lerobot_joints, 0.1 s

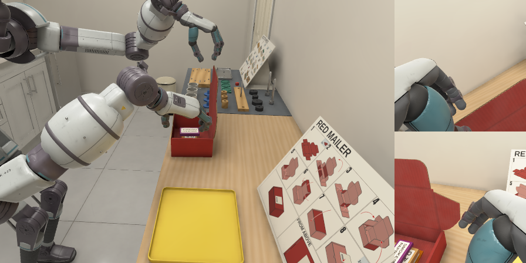R joints 70 43 -24 105 65 -75 42, 781 -191 1049, -4 55 -84, 100 8 0, 93, tips 21 1 153, 30 114 154, 5 114 154. L joints 102 29 -50 100 39 -96 49, 846 79 1204, 19 -1 -98, -98 -1 -19, 30, tips 21 -33 153, 29 -83 155, 6 -83 155. Torso joints 441. Base. Camera 848 -1011 1460, -3 88 -47, 100 4 3
{"right_j1.pos": 69.8, "right_j2.pos": 42.5, "right_j3.pos": -24.4, "right_j4.pos": 105.0, "right_j5.pos": 65.5, "right_j6.pos": -74.7, "right_j7.pos": 41.7, "right_grip.pos": 78, "right_thumb_x.pos": 21.5, "right_thumb_y.pos": 1.1, "right_thumb_z.pos": 153.2, "right_index_x.pos": 30.1, "right_index_y.pos": 114.1, "right_index_z.pos": 154.2, "right_middle_x.pos": 5.5, "right_middle_y.pos": 114.5, "right_middle_z.pos": 154.1, "left_j1.pos": 102.5, "left_j2.pos": 28.9, "left_j3.pos": -50.1, "left_j4.pos": 100.0, "left_j5.pos": 39.2, "left_j6.pos": -95.9, "left_j7.pos": 49.2, "left_grip.pos": 25, "left_thumb_x.pos": 21.5, "left_thumb_y.pos": -32.9, "left_thumb_z.pos": 152.9, "left_index_x.pos": 29.4, "left_index_y.pos": -82.7, "left_index_z.pos": 154.6, "left_middle_x.pos": 5.7, "left_middle_y.pos": -83.1, "left_middle_z.pos": 154.6, "t1.pos": 441.2, "forward.pos": 0.0, "left.pos": 0.0, "turn_left.pos": 0.0}

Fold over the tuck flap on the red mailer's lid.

{"right_j1.pos": 69.2, "right_j2.pos": 42.6, "right_j3.pos": -23.8, "right_j4.pos": 104.8, "right_j5.pos": 66.4, "right_j6.pos": -74.1, "right_j7.pos": 41.5, "right_grip.pos": 78, "right_thumb_x.pos": 21.5, "right_thumb_y.pos": 1.3, "right_thumb_z.pos": 153.2, "right_index_x.pos": 30.2, "right_index_y.pos": 114.3, "right_index_z.pos": 154.2, "right_middle_x.pos": 5.5, "right_middle_y.pos": 114.2, "right_middle_z.pos": 154.1, "left_j1.pos": 104.0, "left_j2.pos": 23.2, "left_j3.pos": -53.0, "left_j4.pos": 95.6, "left_j5.pos": 34.1, "left_j6.pos": -96.5, "left_j7.pos": 52.9, "left_grip.pos": 25, "left_thumb_x.pos": 21.1, "left_thumb_y.pos": -32.2, "left_thumb_z.pos": 153.0, "left_index_x.pos": 29.4, "left_index_y.pos": -82.7, "left_index_z.pos": 154.7, "left_middle_x.pos": 5.7, "left_middle_y.pos": -83.1, "left_middle_z.pos": 154.6, "t1.pos": 442.3, "forward.pos": 0.0, "left.pos": 0.0, "turn_left.pos": 0.0}
